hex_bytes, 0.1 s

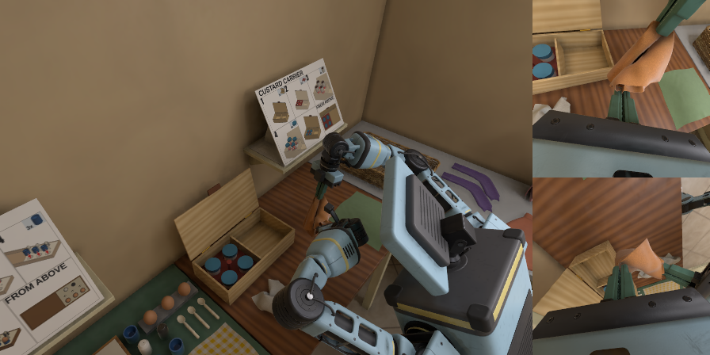R 197 847 895, -17 98 -13, 59 0 -81, 2. L 199 906 785, -29 68 67, 92 1 38, 2. Base. Camera 1141, 0 65 76, 100 0 0

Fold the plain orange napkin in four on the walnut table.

8297FA81A7E07C37C2F3182B7C17BA7AE765870FF9800800800
